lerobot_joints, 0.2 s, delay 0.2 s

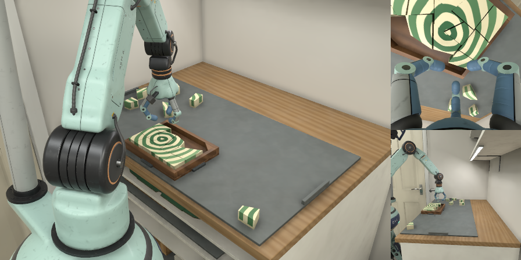R joints -35 31 104 -4 40 -50, 403 289 960, 1 1 -100, 3 100 1, 46, tips 0 -31 132, 27 15 133, -27 16 133. Torso joints 313. Base. Camera -275 -591 1592, 58 63 -52, 73 -69 -3
{"j1.pos": -35.1, "j2.pos": 30.9, "j3.pos": 104.1, "j4.pos": -3.7, "j5.pos": 40.3, "j6.pos": -50.2, "grip.pos": 32, "thumb_x.pos": 0.0, "thumb_y.pos": -30.9, "thumb_z.pos": 132.4, "index_x.pos": 27.1, "index_y.pos": 15.3, "index_z.pos": 133.4, "middle_x.pos": -27.1, "middle_y.pos": 15.7, "middle_z.pos": 132.7, "t1.pos": 313.3, "forward.pos": 0.0, "left.pos": 0.0, "turn_left.pos": 0.0}

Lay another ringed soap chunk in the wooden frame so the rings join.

{"j1.pos": -26.6, "j2.pos": 36.8, "j3.pos": 91.1, "j4.pos": -2.4, "j5.pos": 47.5, "j6.pos": -55.7, "grip.pos": 33, "thumb_x.pos": 0.0, "thumb_y.pos": -31.1, "thumb_z.pos": 132.3, "index_x.pos": 27.0, "index_y.pos": 15.2, "index_z.pos": 132.3, "middle_x.pos": -27.3, "middle_y.pos": 15.9, "middle_z.pos": 132.6, "t1.pos": 313.3, "forward.pos": 0.0, "left.pos": 0.1, "turn_left.pos": 0.0}
